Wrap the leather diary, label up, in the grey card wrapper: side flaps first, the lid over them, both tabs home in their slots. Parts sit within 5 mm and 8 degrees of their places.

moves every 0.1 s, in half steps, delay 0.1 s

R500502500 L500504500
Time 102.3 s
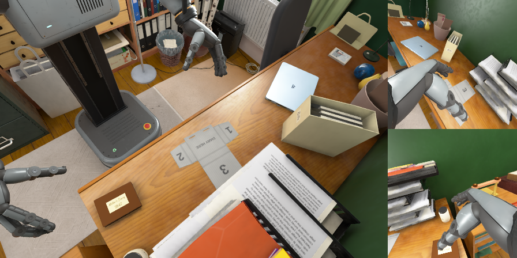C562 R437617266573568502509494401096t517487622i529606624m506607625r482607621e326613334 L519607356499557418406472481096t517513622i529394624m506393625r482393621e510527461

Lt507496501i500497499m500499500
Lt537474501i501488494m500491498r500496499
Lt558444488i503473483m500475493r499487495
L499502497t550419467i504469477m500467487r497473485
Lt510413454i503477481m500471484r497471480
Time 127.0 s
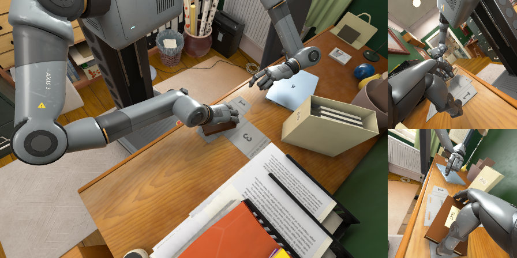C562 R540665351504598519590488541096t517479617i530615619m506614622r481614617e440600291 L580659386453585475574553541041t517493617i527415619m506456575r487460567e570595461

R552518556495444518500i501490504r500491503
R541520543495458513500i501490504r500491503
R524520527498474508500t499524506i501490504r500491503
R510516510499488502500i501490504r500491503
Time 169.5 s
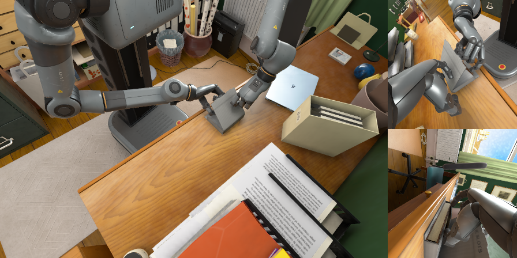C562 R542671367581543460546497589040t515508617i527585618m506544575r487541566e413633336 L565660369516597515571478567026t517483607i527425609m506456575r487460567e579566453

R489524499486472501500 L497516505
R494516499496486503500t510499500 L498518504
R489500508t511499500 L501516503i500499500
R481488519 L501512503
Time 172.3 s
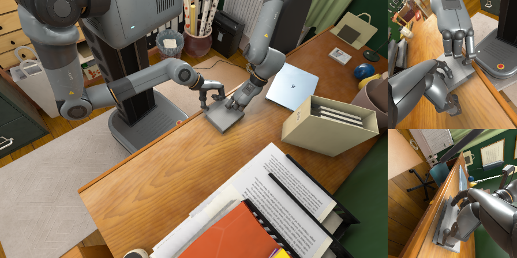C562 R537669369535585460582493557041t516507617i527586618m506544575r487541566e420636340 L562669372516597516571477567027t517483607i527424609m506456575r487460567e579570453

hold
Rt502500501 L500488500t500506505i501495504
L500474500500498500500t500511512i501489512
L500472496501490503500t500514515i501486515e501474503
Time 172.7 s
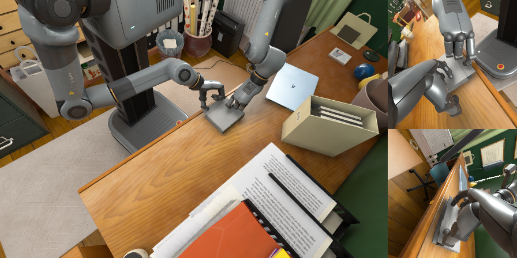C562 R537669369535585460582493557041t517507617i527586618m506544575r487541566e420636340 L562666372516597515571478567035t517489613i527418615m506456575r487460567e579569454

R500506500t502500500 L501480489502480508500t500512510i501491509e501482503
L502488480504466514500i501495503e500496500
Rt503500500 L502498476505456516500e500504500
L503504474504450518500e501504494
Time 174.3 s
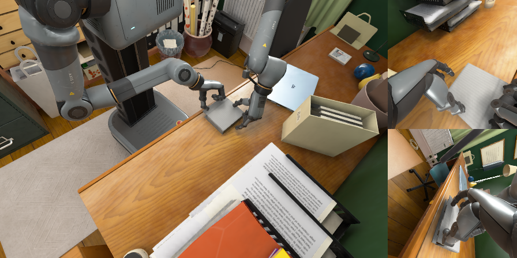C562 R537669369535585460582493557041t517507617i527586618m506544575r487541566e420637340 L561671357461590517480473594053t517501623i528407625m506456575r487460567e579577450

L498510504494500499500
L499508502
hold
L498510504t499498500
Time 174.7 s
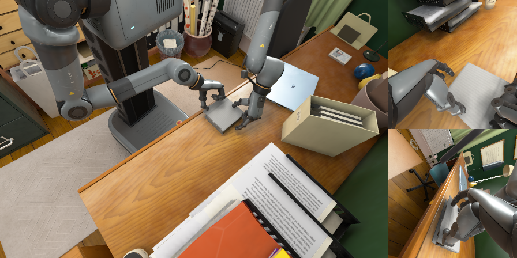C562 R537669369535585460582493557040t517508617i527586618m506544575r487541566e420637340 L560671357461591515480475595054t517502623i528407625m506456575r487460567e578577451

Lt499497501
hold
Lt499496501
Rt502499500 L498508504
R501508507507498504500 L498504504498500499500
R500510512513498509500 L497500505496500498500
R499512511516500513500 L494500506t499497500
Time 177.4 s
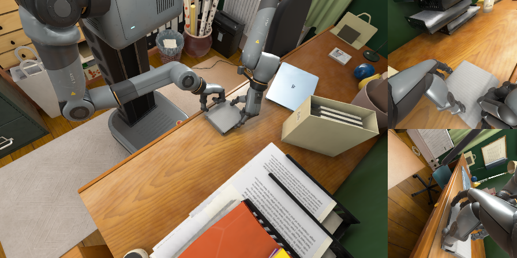C562 R538674370532589467581492558041t520507617i527585619m506544575r487541566e421637340 L559670359463592509479482596057t518502623i528402624m506456575r487460567e577577456

R508502490493500496500t493501499 L492516510497502501500t499491501i499510502m500500498r500500499
R508502489 L491516509t499485501i499515502m500500497r500500497
R508502489495500497500 L490516510t499483501i499517502m500500497
R510502485495500497500t492501500 L489518508499502502500m500500497r500500497
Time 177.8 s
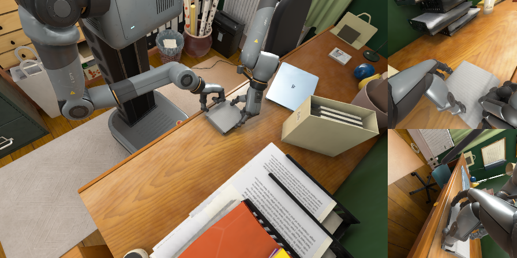C562 R538674370534587464581492558041t519507617i527585619m506544575r487541566e421637341 L559670359463593508479483596056t518501623i528401625m506456573r487460565e577577456

R512502486495500497500 L489518508m500500497r500500497
R513502484493500496500 L488518509m500500497r500500497
R513500484t491502499 L488518509499504502500
R513498484495498497500 Lt500486501m500500497r500500497
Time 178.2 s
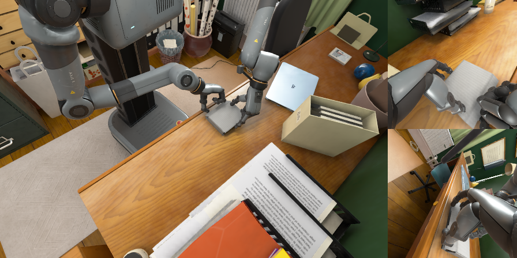C562 R539675369535586462582492557041t519507617i527585619m506544575r487541566e421637342 L559670359463593509478482596055t517500624i528400624m506456569r487460561e577577456

R512498486493498496500t490502499 L486520508
R510496485 Lt500487501i499517502m500500497r500499497
R511496488t489502499 L485520510m500500497
Lr500499499
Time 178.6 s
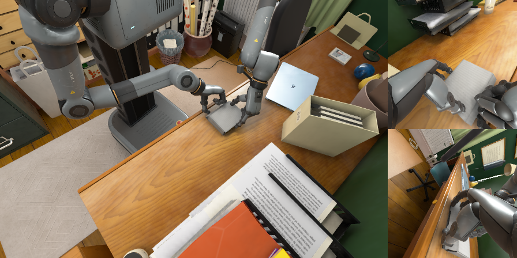C562 R539675368536585461582491557041t519507617i527585619m506544575r487541566e421637341 L559670359463593508478483596055t518500624i528400624m506456566r487459558e577577456

Lm500499498r500499499
Rt488503499
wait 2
Rt488503498
R511496488t487503498 L484522509502504501500
R512496486
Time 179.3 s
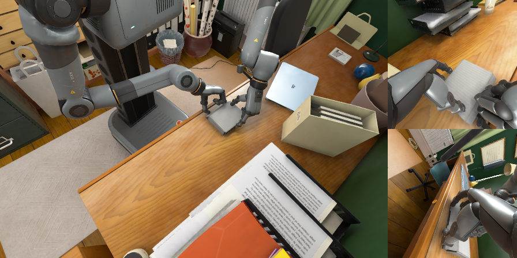C562 R539675368536585461582491557041t518507617i527585619m506544575r487541566e421637342 L559670359463593508478483596056t518500624i528400624m506455563r487458557e577577456

L483522511503506504500
R512496486t487504498
R513496484 L483522511
hold
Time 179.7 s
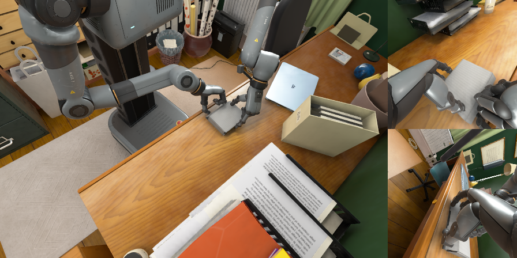C562 R540675368536585461582491557041t518507617i527585619m506544575r487541566e421637342 L559670360463592509478482596055t518499624i529399624m506455563r487458557e577577456

Rt486504498
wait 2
R511496488496498500500t486505498 L485520506504506502500
R509496491497498501500 L489518503
R507498495499498502500 L494516499505506503500
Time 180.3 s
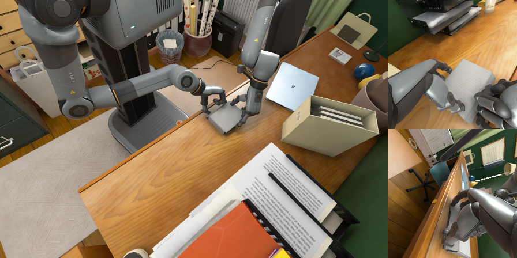C562 R539675368536585461582491557041t517507617i527585619m506544575r487541566e421637342 L559670359463592509478481596054t518498624i529399624m506455563r487458557e577577456

R505496498501496503500 L496514495
R505496498501496503500t490504498 L497512496504506502500t499492500i499514502r500499500
R508494498501496503500t492504498 L498510499504504502500t499494500i499511501
R509494496i500499500 L497510501504504502500t499496500i500508501
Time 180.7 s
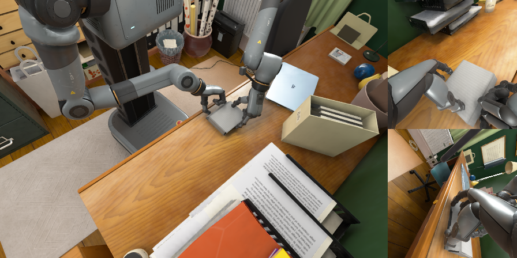C562 R539675368534587463582492556040t513508617i527586619m506544575r487541566e421637341 L560669358462592512479479596050t518496624i528404625m506455563r487458557e578576453

R511496492499498502500t495503499 Lt499498500i500505501m500500501
R512496491501498503500t496503499 L494510503502504501500t499499500i500504501m500501502r500501501
R512496491t497502499 L494510503t499501500i500503501m500501503r500501503
R511496492t497502499 L494510503502502501500t498502500i500503501m500501504r500501504
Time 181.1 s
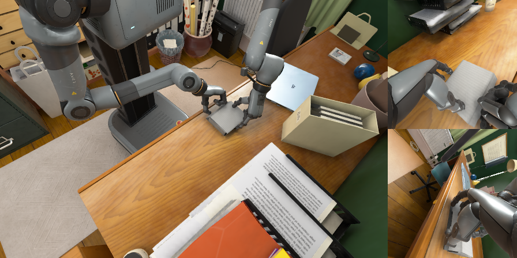C562 R540675368531588465582493556040t513508617i527585619m506544575r487541566e423637340 L560669357462591513479477595050t519496624i528404625m506456565r487458557e578576452

R511496492500498500500t498502499 Lm500500504r500501504
Rt498502499 L494510503502504501500t499500500i500505501m500500503
Rt498502499 Lt499496500i499509501m500500501
Rt498502500 Lt499491500i499513501m500500498r500499498
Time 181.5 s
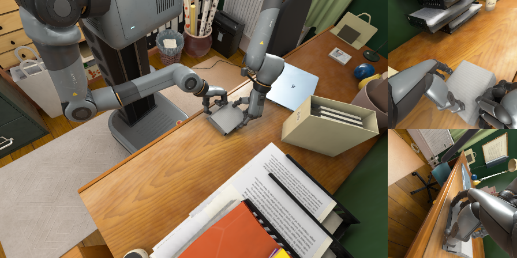C562 R540675367531589466582493557040t514508617i527585619m506544575r487541566e424637339 L560669357462591515480476595051t518497624i528403625m506456569r487459562e579576451

Rt499502500 Li499513501m500500497
Ri500500499 Lt499493500i499511501m500500497r500500497
L493510505t499495500i500508501m500500497r500499497
R507496492497500496500t499501499 L492510507t499497501i500506501m500499498
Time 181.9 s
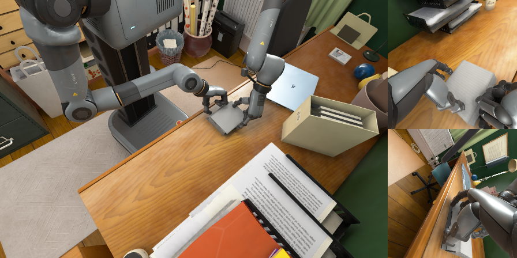C562 R540675367531589466582494557039t516508617i527585618m506544575r487541566e424637339 L560669357462591515480476595051t518497624i528404625m506456566r487458559e579576451

Rt499501500 L491510509t499499501i500505501m500499500r500500501
R508494493497500496500t499500500 L488510509t499500500i500504501m500500502
L487512511t499499500i500506501m500501503r500501503
L487512511t499495500i499511501
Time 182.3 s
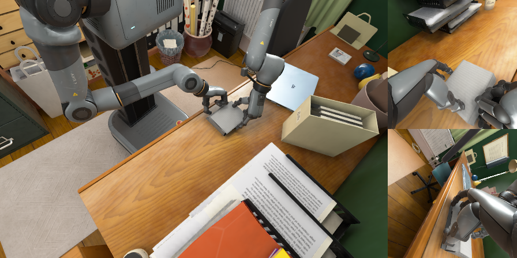C562 R540675367531588465582494557040t517508617i527585618m506544575r487541566e424637339 L560669358462591515480476595051t518496624i528402625m506456566r487458559e578576452

R508494493498500495500t498500500 L488512509497502501500t500490501i499517502m500500499r500500499
Ri500500501 L488512509t500491500i499516502r500499498
Lt500493500i499514502m500500497r500499497
Rt497500500 Lt500493500i499515502m500499498
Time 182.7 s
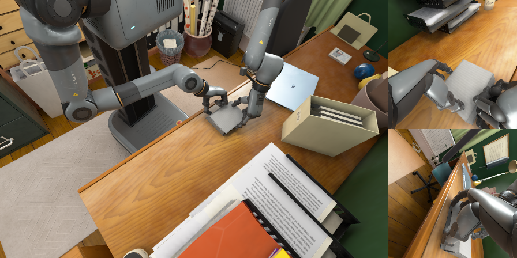C562 R540675367532588465581494558040t518508617i527585619m506544575r487541566e424637339 L560669358462591515480476595051t517496624i528401624m506456566r487458559e578576452

Li499514502
Lt500496501i499512502
R508494490 Lt500497501i499510502
R508494490501502498500t496500500 L491514509497502501500t500498500
R510492490502502501500i500501499 L490516510496502500500t500495500i499513502
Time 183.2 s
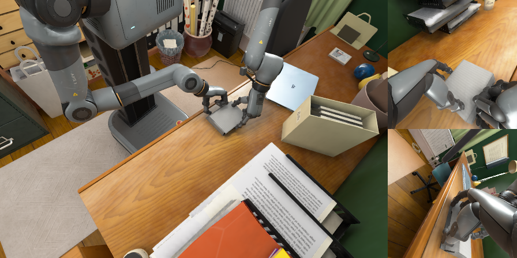C562 R540675367531589465582494558040t518508617i527585619m506544575r487541566e424637339 L560669358462591515480476595051t517496624i528401625m506455564r486457557e578576452

R510492490505500503500 L489518512493502501500t500489500i499519502
R511490488505500503500t496499500 L489520512493502501500t500487500i498521502
R509494487505502503500 L487522511493502501500t500489501i499519502
R508496489505500503500 L487522511493502501500t500490501i499517502
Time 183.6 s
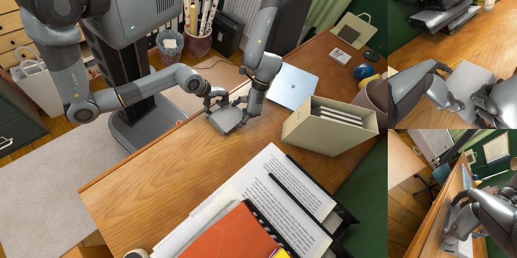C562 R541674367527591470582494557041t520507618i527585618m506544575r487541566e426636337 L560669358463592511479480596052t517496624i528401625m506455564r486457557e578576454

R510496490505500503500t492500499 L487524511t500491501i499516502
R510496490t491501499 L487524511496502500500t500489500i499517502m500500499
R508496489499498502500t490502499i500500501 Lt500485500i499521502
Rt490502499 Lt500483500i499522501r500500499
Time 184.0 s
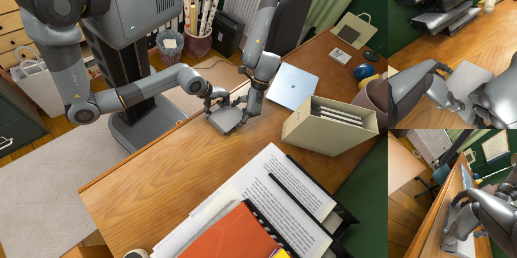C562 R541674367525593473582494556042t521506617i527585618m506544575r487541566e427636336 L560669358464593509479482596052t518497624i528402625m506455563r486457557e577577455

Rt489502499 Lt500484500
Rt488503499 L487524511t500485500i499521501
R508498490496500498500 Lt500486500i499519502
R508498490493500496500t487503499 L487524511501504503500t500488500i499517502
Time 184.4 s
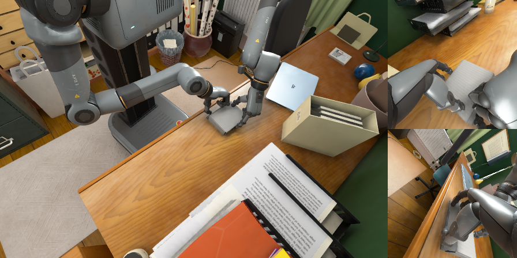C562 R541674367525593473583494556042t520506617i527585619m506544575r487541566e427636336 L560669358464593509478482596052t518497624i528402625m506455563r486457556e577577455

R509500491489500494500 L487522511t500489501i499516502
R509500491490500492500t488503498 L485520510503504504500t499491501i499516502
R508500489490500492500t488504498 L485520510503504504500t499492500i499515502
R510500490490500492500t488504498 L485520510503504504500t500490500i499517502
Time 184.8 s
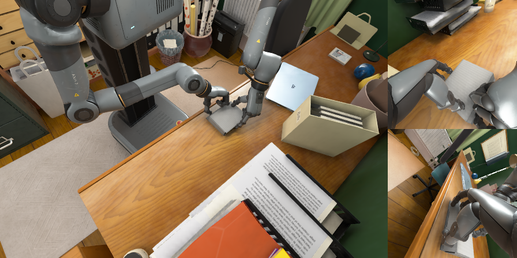C562 R541674367528591469583493555040t515507617i527585619m506544575r487541566e426637338 L559670359462592512479479595051t518496625i528400624m506455563r486457556e578576454

R511502488489500494500 Lt499487500i498521502
R509502487491498495500i500501500 L484516512t499488500
R510504485492498493500t493502499 Lt499490500i499519502
R510504485492498493500t494502500 L483518511t499492500i499518502
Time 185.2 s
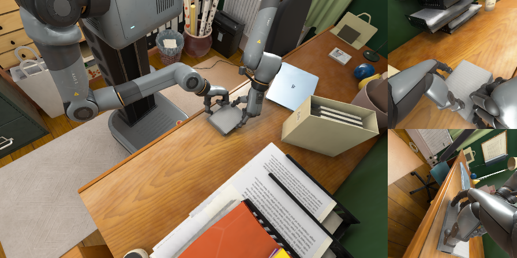C562 R541674367531588465583493555039t514508616i527585618m506544575r487541566e425637340 L560670359462592513478478595051t519494624i529399624m506455563r486457556e578576454

R512504486494500494500i500502500 L483518511t499494500i499517502
R513504484494500494500t495501500 L483518511t499496500i499516502
R511506483492498493500 L482518513t499498500i499515502
R512506482492498493500t496501500i500502501 Lt499500500i499513502
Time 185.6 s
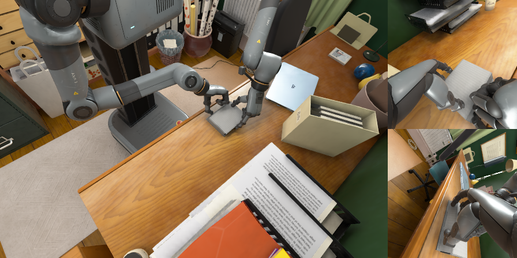C562 R542673367534586462583492556040t515508617i527585618m506544575r487541566e424637340 L559670359462592513478478595050t518493624i529397623m506455563r486457556e578576454

R512508482494500494500 Lt499502500i499512502m500500501r500500501
R512508482493500496500t496501500 L482520513t499503500i499511503m500501503r500501502
Lt498504500i499511503m500501504r500501504
Lt498503500i499511503m500501504r500501504
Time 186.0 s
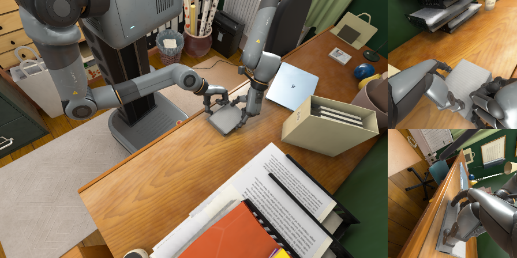C562 R542673367535585460582492556040t516508617i527585618m506544575r487541566e423637341 L559670360462592513478478595054t519495624i529394623m506456566r487458558e578576455

R513508480497500496500t496501500i500502501 Lt498500500i499515503m500500503
Lt498495500i498519503m500500501r500500501
Rt497501500i500502501 L484518509499506502500t499490500i498523503m500499498r500499498
Li498523504m500500497
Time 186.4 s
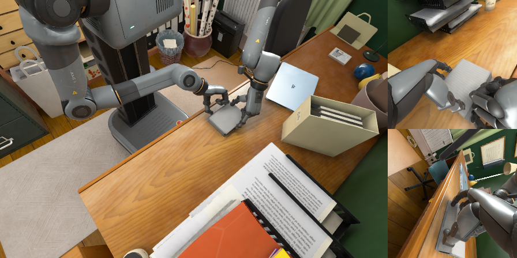C562 R542673367536584460582492556040t516508617i527585618m506544575r487541566e423637341 L559670360463592512478478595054t519496624i529395623m506456568r487458560e578576455

Lt498492501i498521504m500500497r500499497
R512510482t496501501 Lt499496501i499517504m500500497
R511510483499502502500 L485516506t499497500i499516503m500499499
R509512484501502503500 L488516505t499495500i499519503
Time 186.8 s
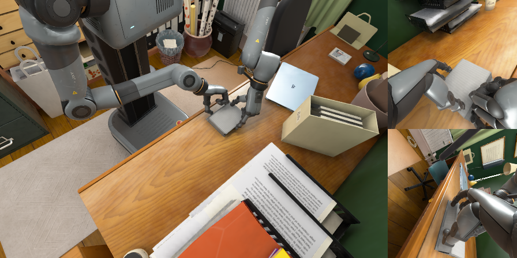C562 R542673367535585460582492556040t516507617i527585619m506544575r487541566e423637341 L559670360463592512478478595055t518496624i529395623m506455564r486457558e578576455

R506516485501500503500t497501500 L489514503t499489500i498524504
R503518486503500504500 L492510502501506503500t499486500i498525503
R500518487503500504500 L493510501t499488500i498522503m500500499r500500499
R502516488503500504500 L493510501t499493500i499519503
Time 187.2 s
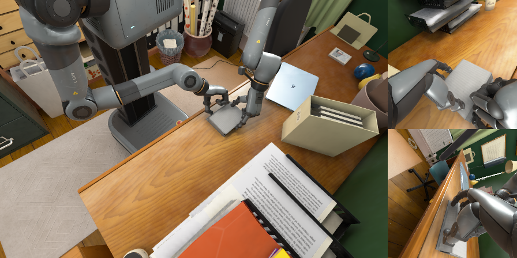C562 R541674367533587463583492556040t516509617i527587619m506544575r487541566e424637340 L559670359462592513478477595051t519494624i529399624m506455564r486457557e578576453

L491508504t499497500i499515502
R505510487t498499500 L490508506501504503500t498500500i499512502
Ri500499500 Lt498502500i499510502m500500501r500500501
R506508485498500499500t499498500 L489510508t498503500i499509502m500501503r500501502
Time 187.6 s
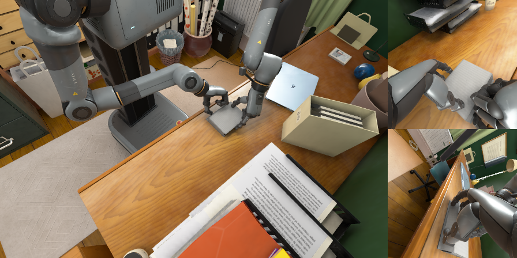C562 R541674367532587464583493556040t516509617i527587619m506544575r487541566e424637340 L559670358462591514478477595050t518493624i529399624m506455564r486457557e578576453

Lt499504500i499508502m500501504r500501503
R509508484496500498500 Lm500501504r500501504
Rt498498501i500498500 L489510508t500499500i499513503
R509508484 L489510508500504500500t500493500i499519503m500499500r500500501
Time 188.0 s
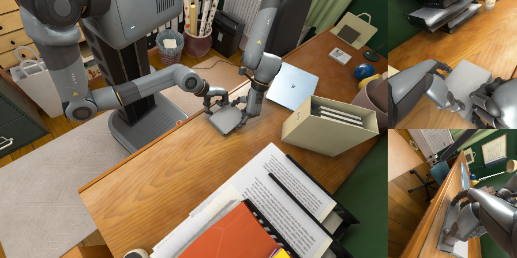C562 R541674366533587463582493556041t518508617i527586619m506544575r487541566e424637339 L559670359462591513479477595054t517497624i529396623m506456568r487459561e578576454

R509508484497502496500 Lt500486500i498525503m500499498r500499498
R508508481t497498501i500498501 L489510508t500485500i498527503m500500497
Lt500488500i498525503m500500497r500499497
R509510480496500498500 L488512509t499492500i498522503m500500497
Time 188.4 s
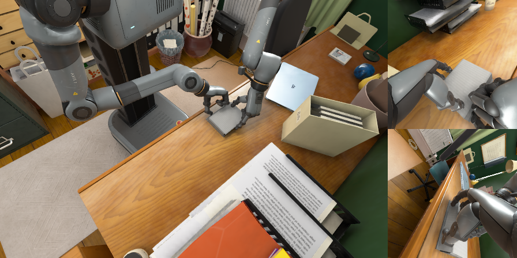C562 R542674366533587463582492556041t518507617i527586619m506544575r487541566e424637340 L559669359462592513478477595050t518493624i529396623m506456566r487458559e578576454

R511510481t496498501 Lt499496500i498520503r500500498
R509510480496502498500i500498500 L487514511t499498500i498518503
Lt499500500i499517503
Rt495499501 Li499516503
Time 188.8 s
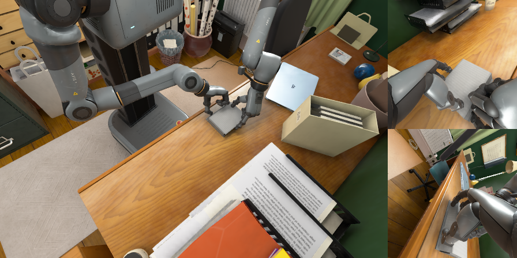C562 R542674366533586462582493556040t518507618i527585619m506544575r487541566e424637340 L559669359463592513478477595050t518492624i529395623m506455564r486458557e578576454

Lt500501500
Li499516503m500500501
R509510480t494499500 Lt499502500i498515503r500500501
Lt499502500m500500502
R510510478 Lt499502500r500500502
Ri500499500 Li499515503
R511510479t493499500 L488512509501506503500t499502500m500500501
Lr500501501
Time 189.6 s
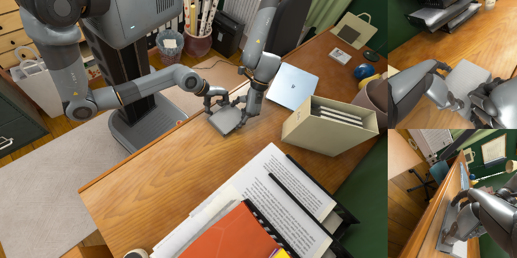C562 R542674366533586462582493556041t518507617i527585618m506544575r487541566e424637340 L559670359462592514478477595052t518493624i529394622m506455566r487458559e578576454

L489512508503504504500
R511508479
Rt492500500 Lm500500501
R511508479 L487510507504506502500
